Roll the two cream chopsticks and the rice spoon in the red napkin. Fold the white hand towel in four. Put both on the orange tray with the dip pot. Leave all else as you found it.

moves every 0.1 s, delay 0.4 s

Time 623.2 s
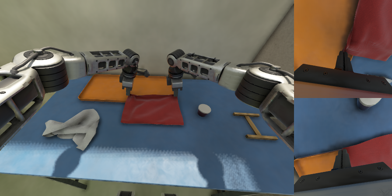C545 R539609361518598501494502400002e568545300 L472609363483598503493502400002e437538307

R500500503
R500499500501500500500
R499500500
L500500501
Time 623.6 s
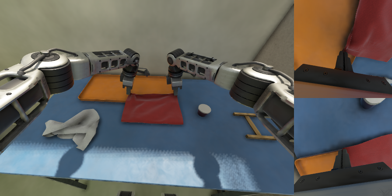C545 R539610363518598501494502400002e564545300 L472610366483598503493502400002e440539307

hold
hold
hold
hold
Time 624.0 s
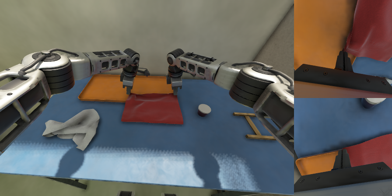C545 R539610364518598502493503400002e564545300 L472610366483598503493502400002e440539307

hold
L500500499
hold
hold
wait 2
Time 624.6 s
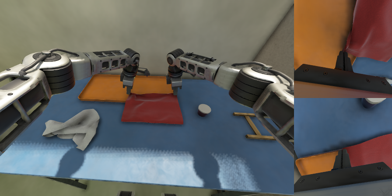C545 R539610364518598502494503400002e564545300 L472610366483598503493502400002e440539307

R500499500500500500540 L500499500500500500540
R500498501500500500540 L500498501500500500540
R501496504500500500540 L500496503500500500540
R501494503500500500527 L500495503500500499522
R500494488500500502500 L500495490500500498500
R500495472499500504500 L498495474500500496500
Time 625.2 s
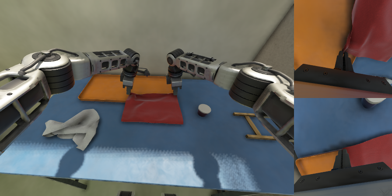C545 R539609364518598502494503400022e564545301 L472609366483598503493502400033e440539307

R500496461499500505500 L498495463499500495500
R500496454499500506500 L497495456498500494500
R500496449499500506500 L498495451498500494500
R500496446499500506500 L498496448499500494500
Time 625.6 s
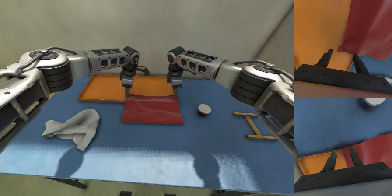C545 R539607362516599502494503400042e567544300 L472608365484599503493502400064e438537307

R500500449499500506500 L497501451499500494500
R500513458499500505500 L498514461498500495500
R500524470499500504500 L499525473498500497500e489508494
R500526485 L499525487
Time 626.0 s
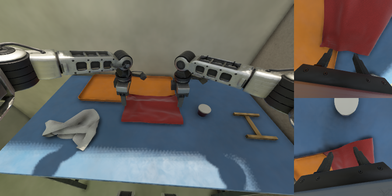C545 R539605340507600501494502400064e591546291 L471605344493600502493501400064e414534302

R500521495e500505498 L500519497
R500515499 L500515500
R500510500 L500510500
R500506500 L500505500
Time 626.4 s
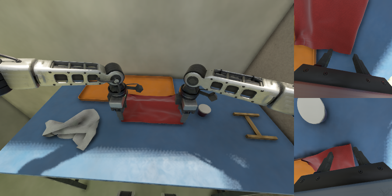C545 R539610325501600501494501400064e599550285 L470611329499600501493501400064e408536299

hold
hold
R499501500499501500460 L501502500499501499460
R498501500499502500460 L501502500499502499460
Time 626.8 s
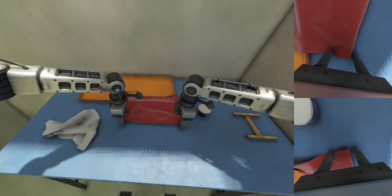C545 R539618324500600500494500400064e598552284 L470617328500600500493500400064e408539299

R498501501499502500460 L501502499499502500460
R498501500500502500490 L502502499499501501490
R498501500500500500490 L502502499499499500497
R498501500499497500490 L502502499499497500500
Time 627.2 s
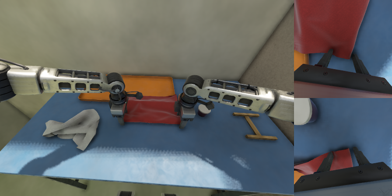C545 R539618324500600500493500400061e598552284 L470618329500600501493501400048e408539299

R499501500499497500496
hold
hold
hold
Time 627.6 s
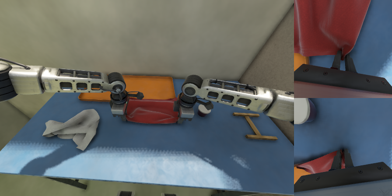C545 R538618324500600501491501400011e598552285 L471617329500600501492501400008e409539299

hold
R500494498 L500495497500500500500
R500486494 L500486494
R499476487 L499476487
R498470479 L499470479
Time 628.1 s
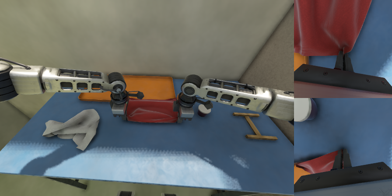C545 R538618324500600500494500400005e597552285 L471617329500600500494500400003e409539300

R499467472 L498467473
R499466469 L498466469
R499466468 L498466467
R498467469 L498466468
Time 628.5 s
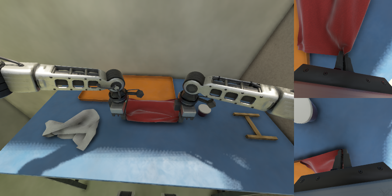C545 R537612321500600500494500400005e599550284 L471612325500600500493500400003e407536298

R498470469 L498470469
R499478474 L499478474
R500501495 L500501495
R500525519e497508501 L501525519e506510504
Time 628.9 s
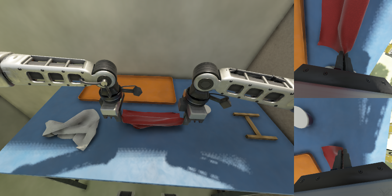C545 R537597308500600500494500400005e604545281 L470597312500600501494501400003e401529295

R501535531e494511503 L502535531e510514507
R502533534 L502534534e512515509
R502530536 L502530536
R502528538 L502528538
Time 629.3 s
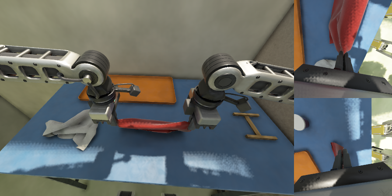C545 R536591301500600500494500400005e605543281 L469591305500600501494501400003e399527294

R502526540 L502525540
R502523540 L503522540
R502518534 L502518533
R502514526 L502514525
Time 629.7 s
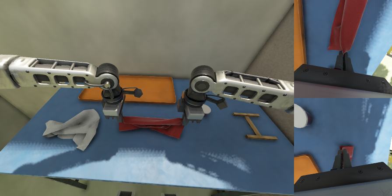C545 R537605316500600499494499400005e600548284 L470605320500600500494500400003e405534298

R501510517 L501510517
R500507511 L501508511
R500504505
hold
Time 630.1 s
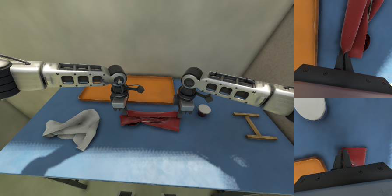C545 R538615331500600499494499400005e594552287 L471615335500600500494500400003e412539301

L500500500
L500500501
hold
hold
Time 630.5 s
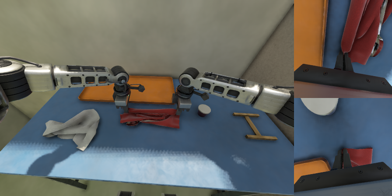C545 R539617335500600499494499400005e592553288 L472617339500600500493500400003e414540302

R500500500500500500527 L500499500500500500518
R500498501 L500498500
R500495501 L500494500
R500491500 L501488499
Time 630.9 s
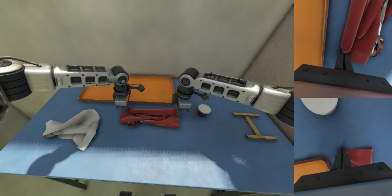C545 R538617335500600500494500400005e592553288 L472617340500600500493500400003e414540302

R501483499 L505479496500499500500
R501476496 L510473492500498500500
R503479486 L520480484500496500500
R507486475e519491489 L530493476500493500500
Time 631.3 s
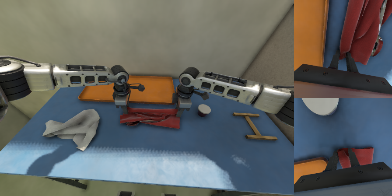C545 R538616335500600500494500400032e592552288 L472615339500600500493500400021e414539302

R509493469 L536500473500492500500
R509497468 L534502473499492500500e521500507
R507500472 L529502477499493500500e519498506
R505501478 L522501483500495500500
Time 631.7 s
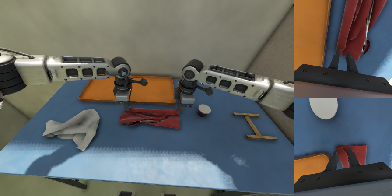C545 R539608333500600500494500400032e595549287 L477607336500600500497500400021e415535302

R503501488 L512501491
hold
R500500500500500500500
L500500500
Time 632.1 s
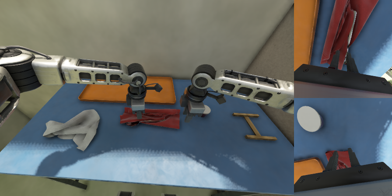C545 R543606319500600500494500400032e604547281 L491607324500600500509500400021e423535305

L500500500499500499493
L500503499497499499500
L500506499495498499500
L501509499493498499500
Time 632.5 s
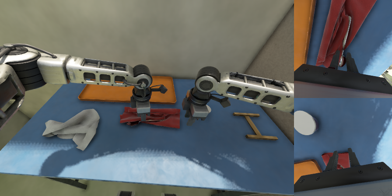C545 R544605316500600500494500400032e605547279 L494607322500600500511500401021e426535306

L501510499492498499500
L500512499
L500513499498499500500
L500513499
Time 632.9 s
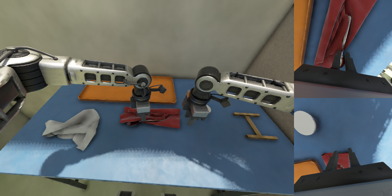C545 R544605316500600500494500400032e605547279 L494609322501600493513493401014e426537306

L500510500
L500505500
hold
hold
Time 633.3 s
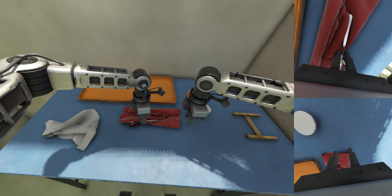C545 R544605316500600500494500400032e605547279 L494614321502599488515488402014e427540306

hold
L500500500500502500493
L500500500500503500493
L500500500500500500493
L499500500500498500500
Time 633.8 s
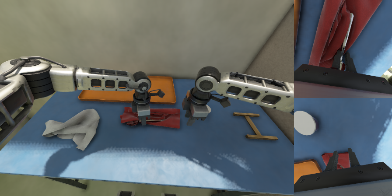C545 R544605316500600500494500400032e605547279 L494616321502599488515488402014e427542306

hold
L500500500
hold
hold
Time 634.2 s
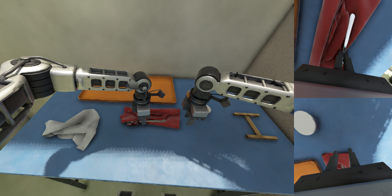C545 R544605316500600500494500400032e605547279 L494616321502599488514488402006e427542306

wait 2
L501498495
L501494490
L500484488
L498475492
L491474509501501500500
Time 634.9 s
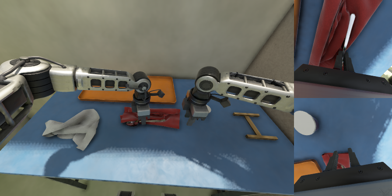C545 R544605316500600500494500400032e605547279 L494616321502599488514488402006e427542306

L485480527502504500500
L481489539503505500500
L480496544503505501500
L480499546503506501500
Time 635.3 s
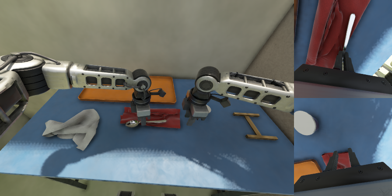C545 R544605316500600500494500400032e605547279 L494608317502599488514488402006e424537305

L480499546504506500500
L479499545504506500500
L479500545504506500500
L480504544504505500500
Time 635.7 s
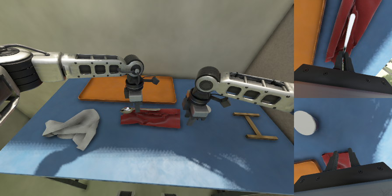C545 R544605316500600500494500400032e605547279 L485604335501600492506492401006e423535305

L482509541503505501500
L487519529502503501500
L494527515
L498524506
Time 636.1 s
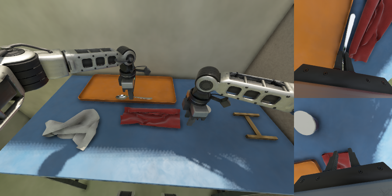C545 R544605316500600500494500400032e605547279 L476603355501600498498498400006e427537306

L500514502
L500506500
hold
hold
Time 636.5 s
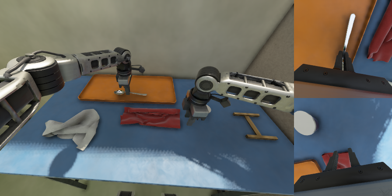C545 R544605316500600500494500400032e605547279 L471612366500600499494499400006e434542306

L500500500
L500500500500501500526
R500499500 L500499500
R499499500 L500497500
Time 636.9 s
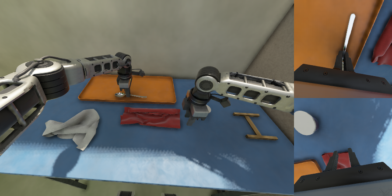C545 R544605316500600500494500400032e605547279 L471615366500600500494500400006e434543306

R497501500 L500493500
R494504499 L500487498
R491506498501500500500 L500478488
R489507498 L500473476
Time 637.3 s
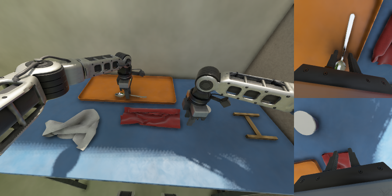C545 R543605316500600500494500400032e605547279 L471614366500600500493500400032e434543306

R488507498501500500500 L499485462501499499500
R488507498501500500500 L499502451e460491488
R489507499 L499509446500500500500
R490508499501500500500 L500509445
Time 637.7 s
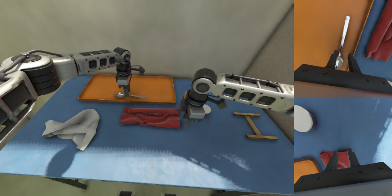C545 R540607316500600501494501400032e604548280 L472607362500600500493500400032e430540306

R493511499 L500511446501500500500
R495512499 L499513449
R498510500 L500517462
R500509500 L500521477
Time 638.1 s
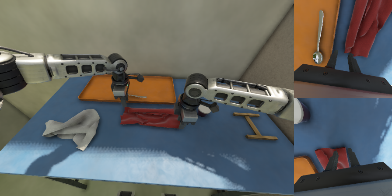C545 R535611315500600502494502400032e600551283 L471608338500600502494502400032e411535301

R500509500 L500518490
R500509500 L500512497
R500506500 L500506500
hold
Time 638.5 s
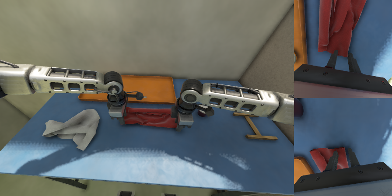C545 R534616315500600502494502400032e599553283 L471615321500600503494503400032e405538298

L500503500
hold
R500503500499500500468 L500503500499501500468
R500503500499501500500
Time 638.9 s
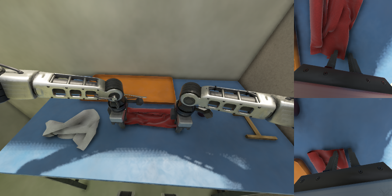C545 R534618315500600503494503400032e598554283 L471618321500600503494503400032e406540298

R500503500499502500500 L500503500499502500500
R501503499499502500500 L500503500500503500500
R501503499499502500500
R501503499499500500500 L500503499499499500500
R500503499499497500500 L500503500499497500500
hold
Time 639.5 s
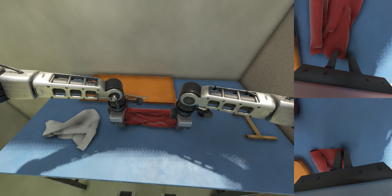C545 R533618315500600503492503400007e598554283 L471617321500600503492503400022e406540298

hold
R501497501 L499498500498500500500
R502491504498500500500 L499491501
R503480510 L499480507498500500500
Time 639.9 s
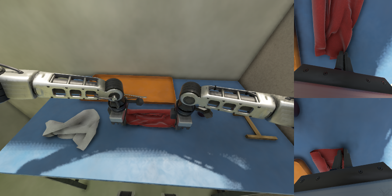C545 R533617315500600503493503400007e598554283 L471617321500600503493503400002e406540298

R503471514499500500500e499484506 L500472512
R503465518e499480507 L500465517
R502462519e497479508 L500461519
R502463515 L500462516
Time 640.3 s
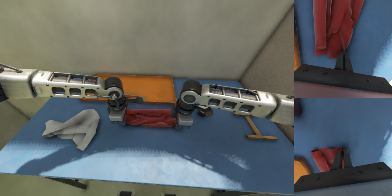C545 R534615316500600501493501400007e598552284 L471614321500600501493501400002e405538297

R502465510 L501466510
R502467507 L500468507
R502469505 L500468506
R501473504 L500473504e501485499
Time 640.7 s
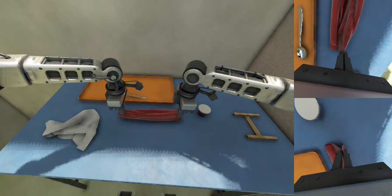C545 R535599324500600500493500400007e597544287 L470599328500600500494500400002e406530298

R501479503 L500480503e501487499
R501489502 L499489502
R500497501
hold
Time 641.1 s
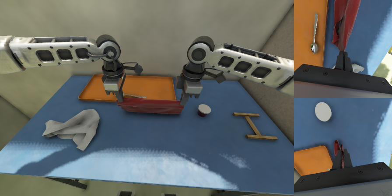C545 R536586327500600501493501400007e597539288 L471586331500600501493501400002e406526298

hold
hold
hold
hold
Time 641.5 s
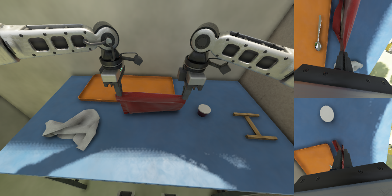C545 R536580328500600500493500400007e596536289 L470580332500600500493500400002e407522298

hold
hold
hold
hold
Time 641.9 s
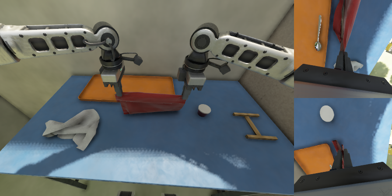C545 R536580328500600500493500400007e596537289 L470580332500600500493500400002e407522298

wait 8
R500493500 L500492500
R500484500 L500484500
R500477501 L500477501
R501473501499500500500 L500473501
R501472500e499477500 L500472500e501492499
R500472499e500473499 L500472499e502487498
